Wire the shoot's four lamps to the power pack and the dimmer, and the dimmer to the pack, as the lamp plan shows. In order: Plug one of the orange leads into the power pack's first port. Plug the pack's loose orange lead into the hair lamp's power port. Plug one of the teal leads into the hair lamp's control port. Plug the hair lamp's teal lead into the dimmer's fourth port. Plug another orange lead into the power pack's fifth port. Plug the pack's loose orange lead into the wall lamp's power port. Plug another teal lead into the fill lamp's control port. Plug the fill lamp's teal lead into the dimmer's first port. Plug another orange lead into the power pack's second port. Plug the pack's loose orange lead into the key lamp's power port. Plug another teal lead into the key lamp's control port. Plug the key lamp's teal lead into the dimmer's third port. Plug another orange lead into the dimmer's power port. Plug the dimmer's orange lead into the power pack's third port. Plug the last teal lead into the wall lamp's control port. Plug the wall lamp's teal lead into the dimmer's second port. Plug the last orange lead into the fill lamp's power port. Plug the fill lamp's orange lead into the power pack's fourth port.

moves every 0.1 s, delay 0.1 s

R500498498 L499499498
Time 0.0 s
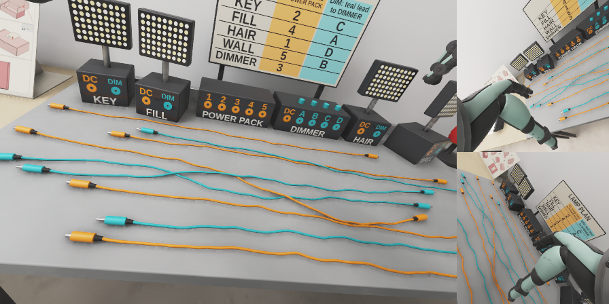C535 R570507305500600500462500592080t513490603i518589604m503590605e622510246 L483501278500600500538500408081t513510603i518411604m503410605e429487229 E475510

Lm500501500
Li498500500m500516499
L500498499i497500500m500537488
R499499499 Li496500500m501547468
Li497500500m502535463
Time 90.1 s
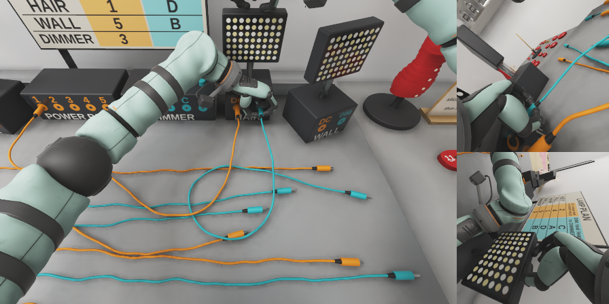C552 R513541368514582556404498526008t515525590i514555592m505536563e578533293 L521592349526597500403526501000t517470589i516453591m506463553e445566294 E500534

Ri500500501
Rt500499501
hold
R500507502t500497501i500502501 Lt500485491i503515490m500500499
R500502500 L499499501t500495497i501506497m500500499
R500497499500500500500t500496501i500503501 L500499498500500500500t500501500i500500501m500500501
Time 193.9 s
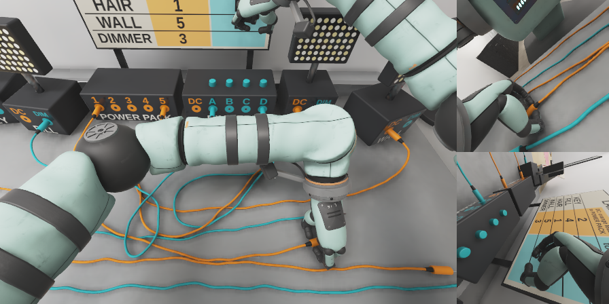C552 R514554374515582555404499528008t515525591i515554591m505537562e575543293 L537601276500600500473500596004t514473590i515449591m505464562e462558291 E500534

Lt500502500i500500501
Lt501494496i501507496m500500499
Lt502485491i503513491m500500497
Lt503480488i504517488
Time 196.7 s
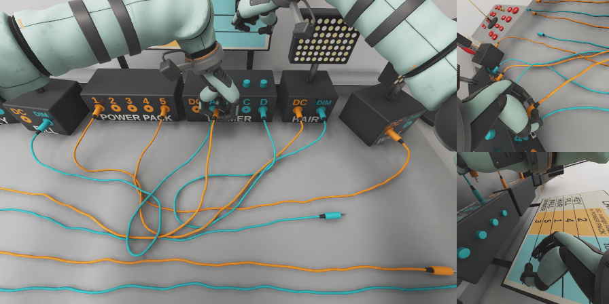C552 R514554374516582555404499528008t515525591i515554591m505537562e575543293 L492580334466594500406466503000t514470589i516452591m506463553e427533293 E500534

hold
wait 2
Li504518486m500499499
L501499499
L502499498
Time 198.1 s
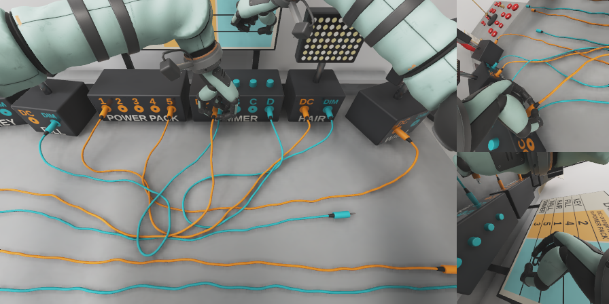C552 R514554374515582555404499528008t515525591i515554591m505537562e575543293 L491580334465594500406465502001t514470589i516452591m506462552e427531292 E500534

B498556499
B498560498
Lt504482490 B498559498
B498556499
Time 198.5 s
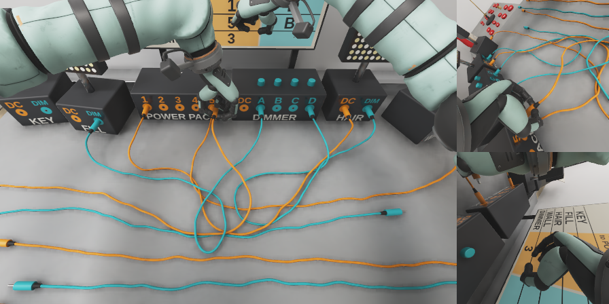C552 R514554374516582555404499528008t515525591i515554591m505537562e578543293 L492580334466594500406466502001t514470589i516452591m506462552e431531293 E500534

B498549499
B499539499
B499527500
B499514500
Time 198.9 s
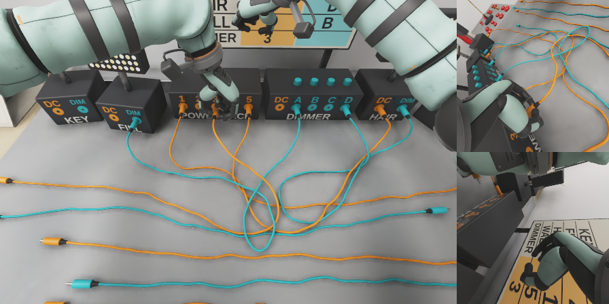C552 R515554374516582555404500528008t515525591i515554591m505537562e578543293 L493580334467594500406467502001t515470589i516453591m506462552e431531293 E500534

hold
hold
hold
hold
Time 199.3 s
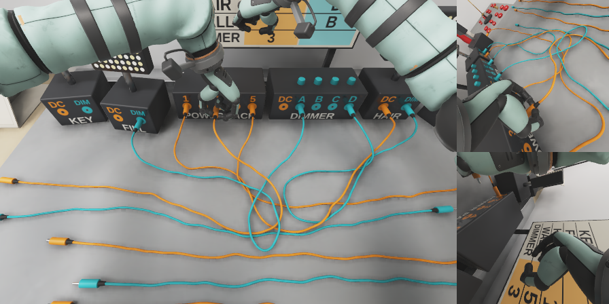C552 R515554374515582555404499528008t515525591i515554591m505537562e574543293 L492580334466594500406466502001t515470589i516453591m506462552e427531293 E500534

hold
hold
hold
R493509498 L497504502
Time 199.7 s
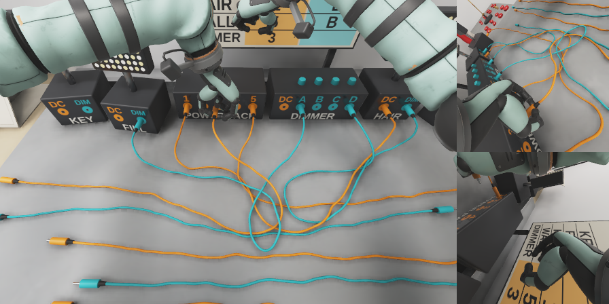C552 R514554374516582555404499528008t515525591i515554591m505537562e575543293 L492580334466594500406466502001t515470589i516453591m506462552e427531293 E500534

R485520499 L492509506501499500500
R478527500 L489513509501498500500
R475530499500499500500 L488514510501498500500
R479530498 L488514510
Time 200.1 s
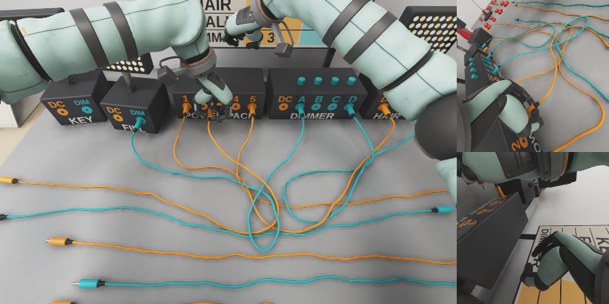C552 R507564374516582555404499528008t515525591i515554591m505537562e572547294 L489585337466594500406466500001t515470589i516453591m506462552e426534293 E500534

R484526498 L489512510501499500500
R490523498500500500500 L493509508
R494521498 L495505506501499501500i504518485
R498516498 L498502506
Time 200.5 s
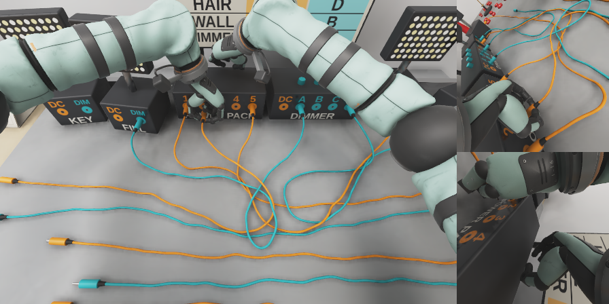C552 R501576374516582555404500527008t515525591i515554591m505537562e567553294 L485591342466594501406466499001t515470589i516453591m506462552e425538293 E500534

R500510498 L499500506501500500500
R500506499
hold
R500505499 L500500500
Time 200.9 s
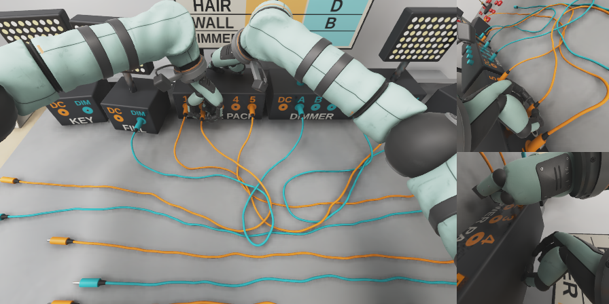C552 R500579375515582556404499527008t514525590i515555591m505537562e566556295 L484591345466594501406466498001t515470589i516453590m506462552e427539294 E500534

Rt501499501i500500501
hold
hold
Rt501499502 L499498500
hold
Ri500500502 L499498500
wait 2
Rt502499502
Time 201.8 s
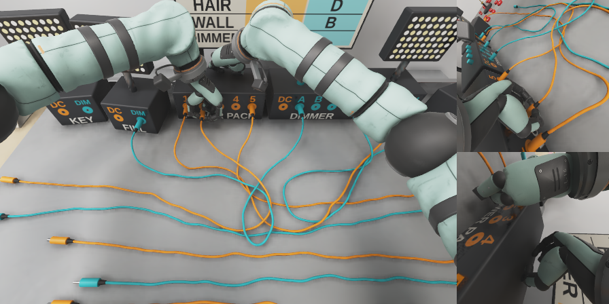C552 R500579375515582555404499527008t514525590i515554591m505537562e566556294 L484592345466594501406466498001t515470589i516453590m506462552e427540294 E500534

L500499502
L500499504
L500499504
L499499504500501500500
L499499504
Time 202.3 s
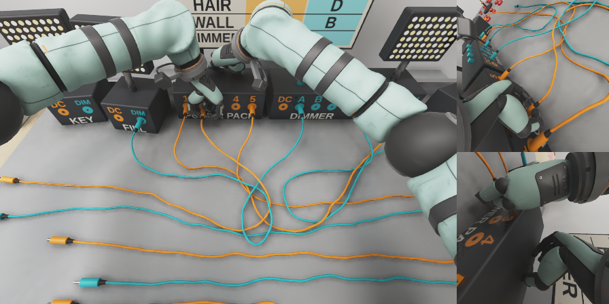C552 R500579375515582555404499527008t514525590i515554592m505537562e566556295 L484592346466594501406466498001t515470589i516453590m506462552e428540294 E500534

L499499505
L499499506
L499499506
Rt503498501 L498499507
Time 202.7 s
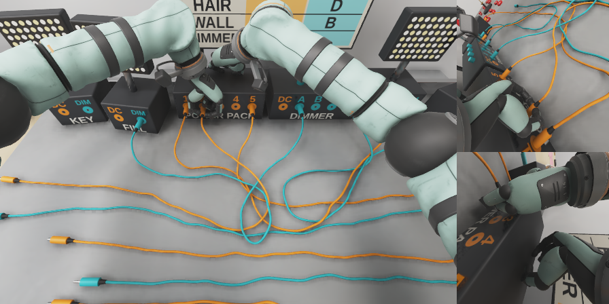C552 R500579375515582555404499527008t514525591i514554592m505537562e566556295 L484592348466594502406466499001t516471589i516453590m506462552e430541295 E500534

L497499508
L497499508
L498499507
hold
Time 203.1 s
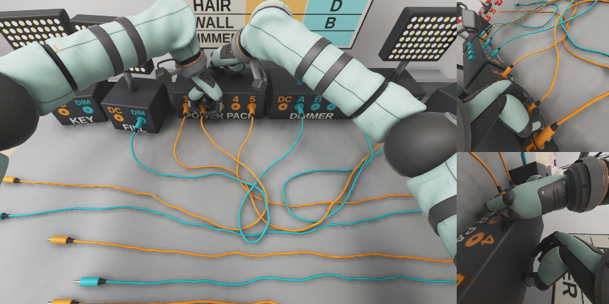C552 R500579375515582556404499527008t514525591i515554592m505537562e566556295 L484592350466594502406466500001t518471589i516453590m506462552e432541296 E500534

Lt499481488i503518487
Rt503498501
hold
R500505499t503495501i500502500 Lt499485492i502514491
R501500499i500503500 L499499501t499495498i500506498
R501496499500500500500t503495501 L499499498500500500500t500501500i500501500
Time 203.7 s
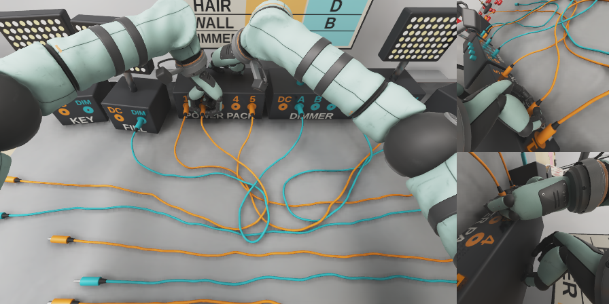C552 R500579375515582556404499527009t514524590i514555592m505537562e566556295 L484592351466594502406466500001t519471589i516453590m506462552e432541296 E500534

R501495499 L499499498i500499500
Rt501497501 Lt500501499i500499499
Rt500498501 Lt500502499i500498499
Rt498501500i500499500 Lt500503500i500498499
